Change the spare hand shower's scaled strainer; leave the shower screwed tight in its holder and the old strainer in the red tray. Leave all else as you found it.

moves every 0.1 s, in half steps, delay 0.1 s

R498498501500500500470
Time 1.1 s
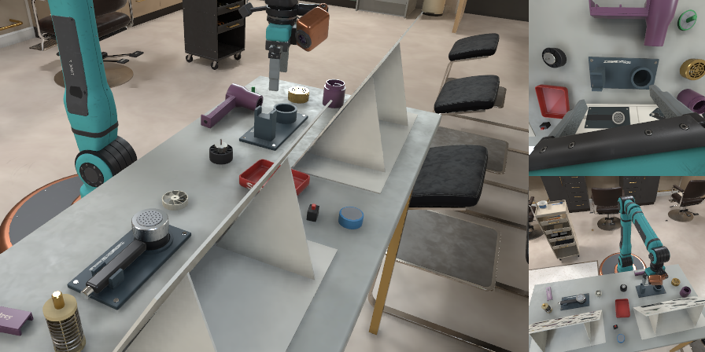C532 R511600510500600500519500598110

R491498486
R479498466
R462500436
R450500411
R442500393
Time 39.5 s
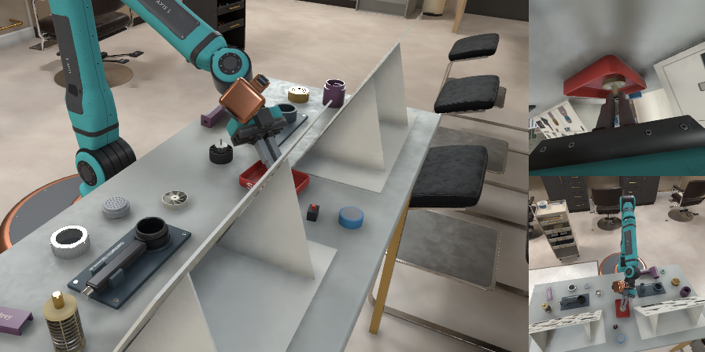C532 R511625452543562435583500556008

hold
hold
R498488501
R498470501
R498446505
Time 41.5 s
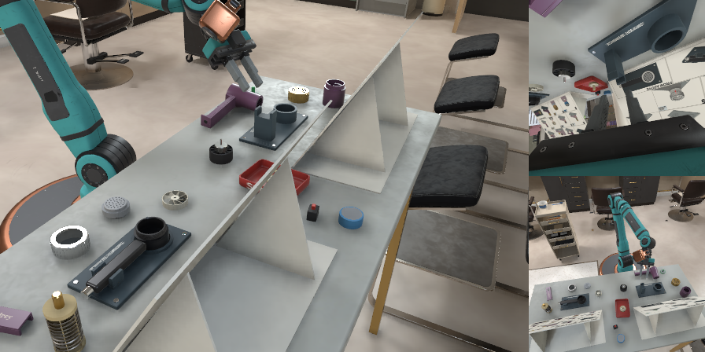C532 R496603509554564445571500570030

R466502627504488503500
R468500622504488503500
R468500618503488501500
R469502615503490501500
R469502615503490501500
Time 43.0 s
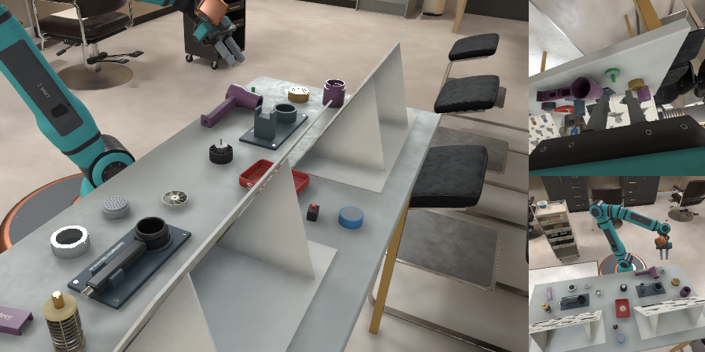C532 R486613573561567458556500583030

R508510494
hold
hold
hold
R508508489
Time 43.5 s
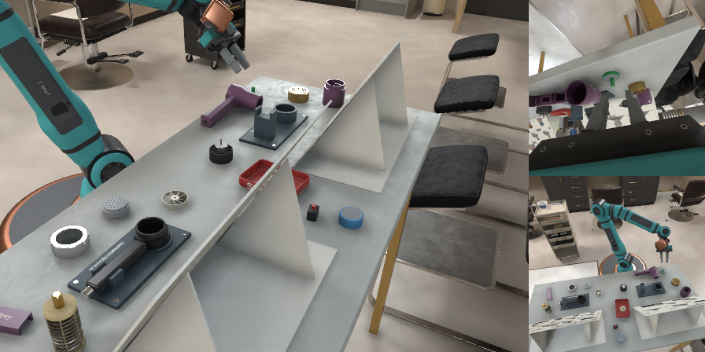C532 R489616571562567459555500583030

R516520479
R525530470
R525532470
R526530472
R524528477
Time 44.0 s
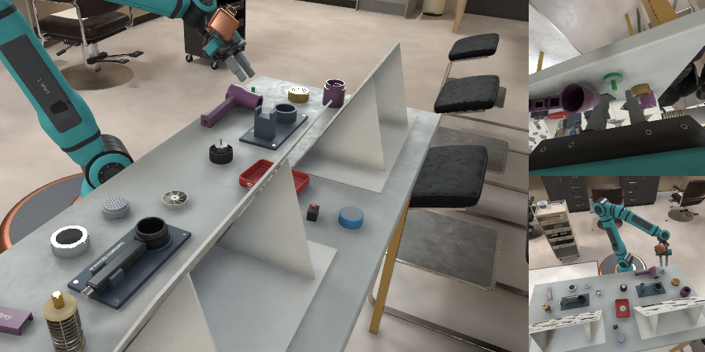C532 R493622567561567459555500583030

R523524482
R518520487
R511512490
R505506496
hold
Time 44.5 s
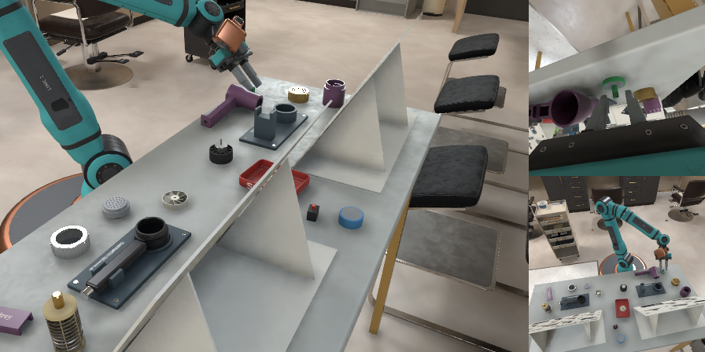C532 R497626563562567459555500583030

hold
hold
R498498501500500500470
hold
hold
hold
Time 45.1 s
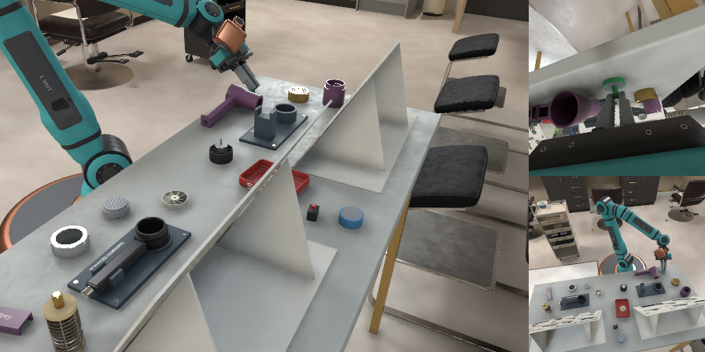C532 R497627563562567459555500583009

R496494502
R483480510
R466464521
R450446531
R442438537
R439430538
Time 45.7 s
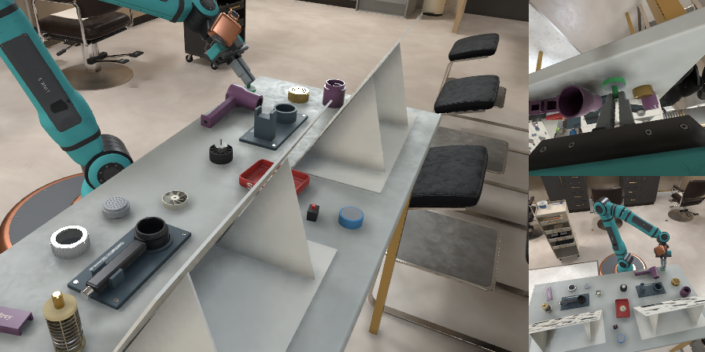C532 R493622566562567459555500583008

R438428532500502500500
R440426509500506500500
R441426479500508500500
R448438438500510500500
R457454407500510500500
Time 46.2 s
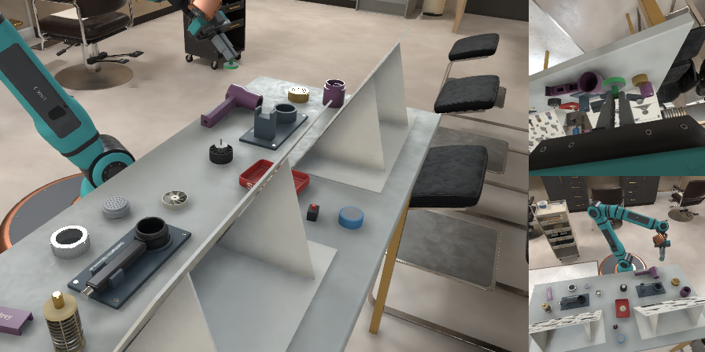C532 R480607570561567457557500582008

R469474390500512500500
R478486386500512500500
R485494392499510498500
R488498397497510499500
R489498403497510499500
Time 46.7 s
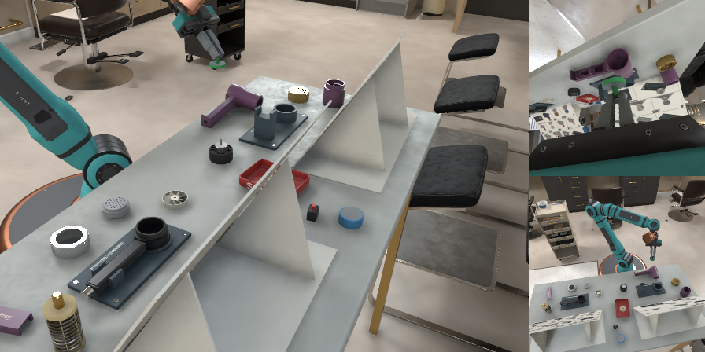C532 R474601548557568454563499577008

R490498405497510499500
R491498407497508499500
R491498407497508499500
R491500407498508501500
R492500406498510501500
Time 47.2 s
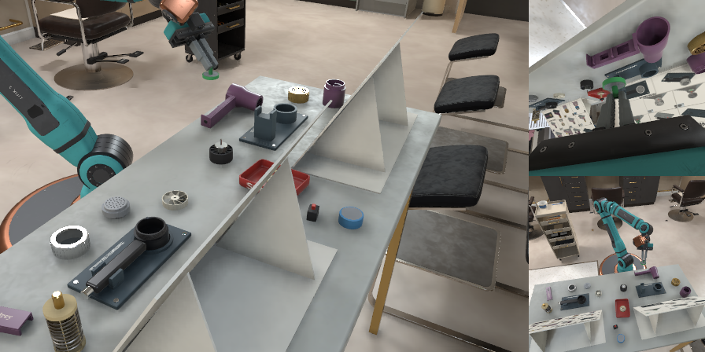C532 R471601528555567450568499574008

R492500406500510500500
R492500404499510498500
R491500402497510499500
R490498401497510499500
R491498393498510501500
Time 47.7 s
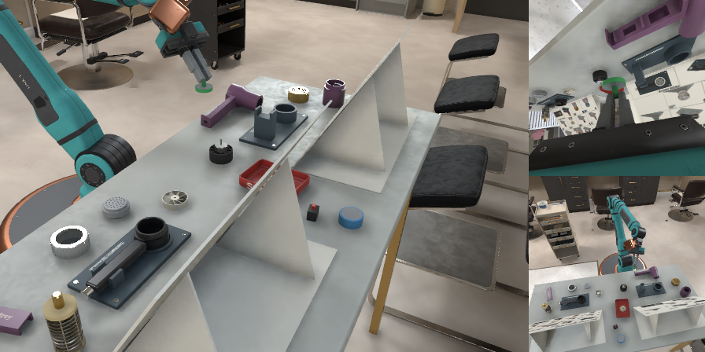C532 R469601508552567447572499569008

R490500387498510501500
R488500379498512501500
R487500371498512501500
R485500363498514501500
R487500358498514501500
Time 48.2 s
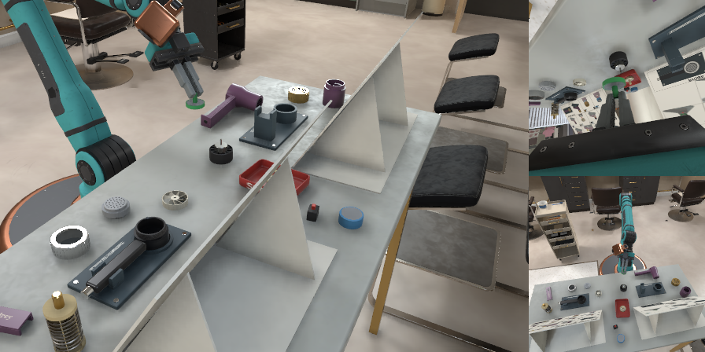C532 R467600484548567443577499564008

R486500356498514501500
R484500357498514501500
R484500357498514501500
R482500358498514501500
R482500358500512500500
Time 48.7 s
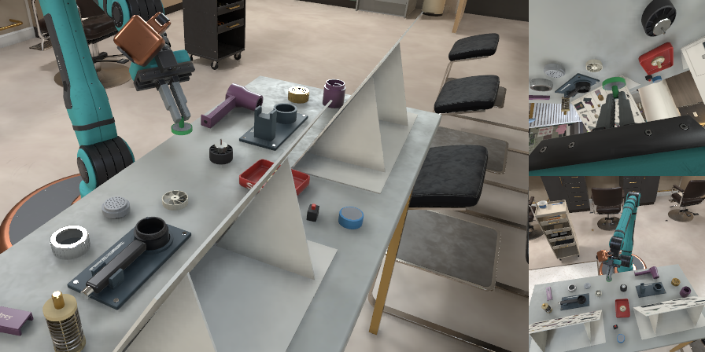C532 R464601454542567439582500557008

R483500359499512498500
R484502361499512498500
R485506363498514501500
R486512369498512501500
R486524380498512501500
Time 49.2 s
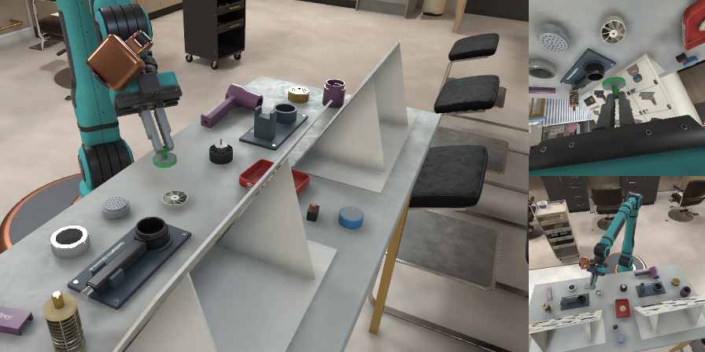C532 R461601425537567436587499549008

R487540400498510501500
R490554425498510501500
R493560452498508501500
R496552478
R497534493
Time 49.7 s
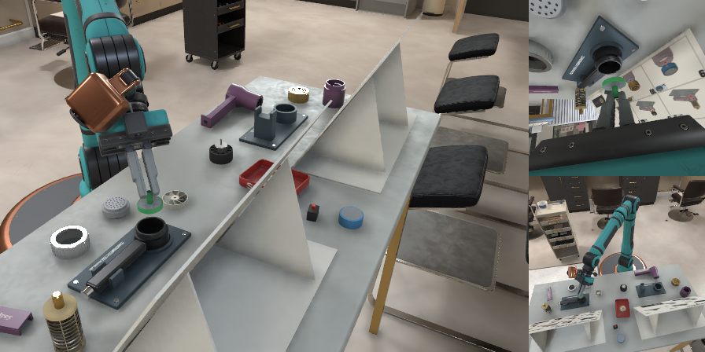C532 R459610404531567433591500543008

R498516501
hold
hold
hold
hold
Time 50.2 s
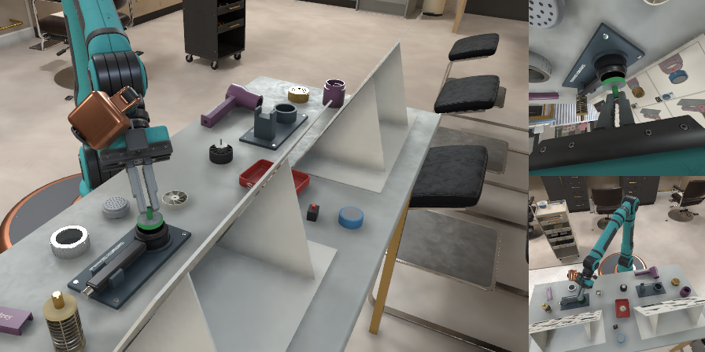C532 R458615403531567432591500542008

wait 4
R498502505
R498508505
R497512504
R499514503
R498514501
R499514503
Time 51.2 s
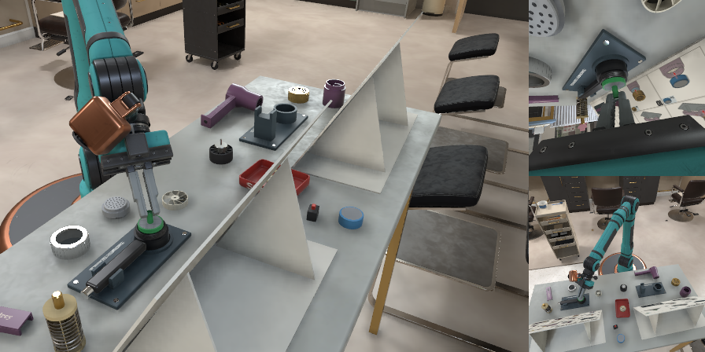C532 R458617403531567433591500542008

R499512503
R499512503
R499514503
R499514503
hold
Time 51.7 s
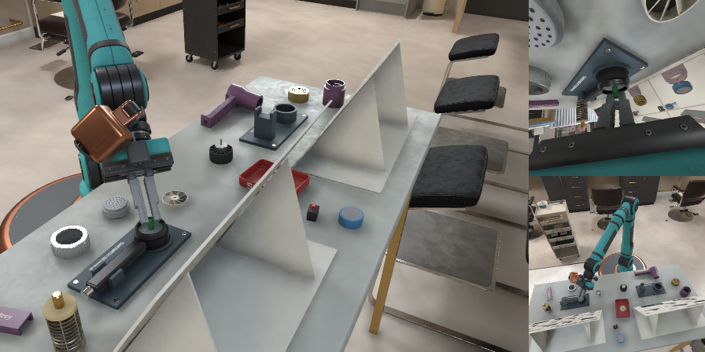C532 R458621403531567432591500542008

hold
hold
R499500503502500499511
hold
hold
R496496502
